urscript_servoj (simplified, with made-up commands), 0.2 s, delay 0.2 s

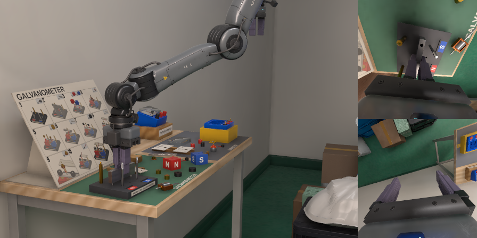R joints -30 108 15 103 -71 11 112, 392 -526 427, 0 0 -100, 0 100 0, 94. L joints 15 13 52 52 15 -71 24, 337 612 57, 0 0 -100, -100 -1 0, 12. Torso joints 726. Base. Camera -483 1720 452, 49 -85 -18, -87 -50 1
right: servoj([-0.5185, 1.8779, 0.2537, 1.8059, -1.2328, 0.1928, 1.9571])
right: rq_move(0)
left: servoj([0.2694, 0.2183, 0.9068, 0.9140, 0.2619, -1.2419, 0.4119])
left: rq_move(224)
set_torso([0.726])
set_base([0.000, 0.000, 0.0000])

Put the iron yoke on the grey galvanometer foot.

left: servoj([0.2809, 0.2298, 0.9105, 0.8642, 0.2534, -1.2072, 0.4163])
left: rq_move(254)
